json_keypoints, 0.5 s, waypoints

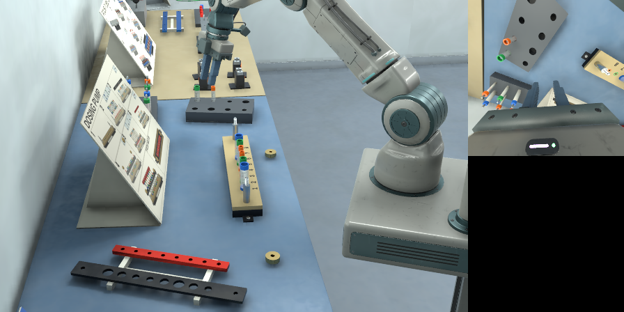R 634 -301 158, 20 12 -97, -78 61 -9, 29. Base. Camera 64 1327 844, 26 -84 -48, -96 -29 -1
{"arm": {"points": [610.4, -315.7, 274.7, 653.7, -316.3, 160.1, 615.2, -286.1, 155.9]}, "base": [0.0, 0.0, 0.000]}

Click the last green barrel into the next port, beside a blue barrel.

{"arm": {"points": [666.9, -411.1, 237.6, 715.8, -424.5, 126.1, 701.3, -377.6, 124.9]}}
